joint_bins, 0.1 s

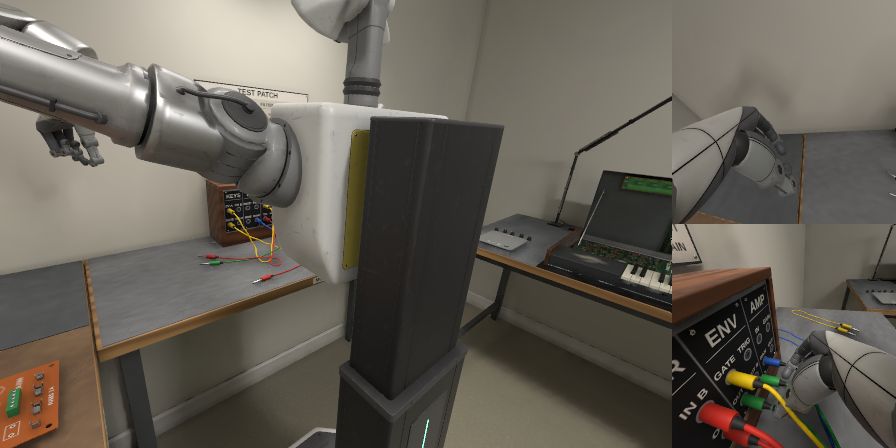R joints 90 56 -110 110 -131 86 8, 618 -308 80, 60 3 -80, -1 -100 -4, 6, tips 17 35 122, 18 67 124, 7 47 77, -11 44 71. L joints 135 108 -122 123 -98 64 -106, 499 375 336, 12 -23 -97, -89 -47 0, 5, tips 17 -35 122, 18 -66 124, 7 -47 80, -11 -43 71. Torso joints 750. Base. Camera -348 405 451, 70 -63 -32, -65 -75 6

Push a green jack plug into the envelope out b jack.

128 128 128 128 128 128 128 16 128 128 128 128 127 128 128 128 130 128 128 128 128 128 128 128 128 128 128 12 128 128 128 128 128 128 128 128 128 128 128 128 128 128 128 128
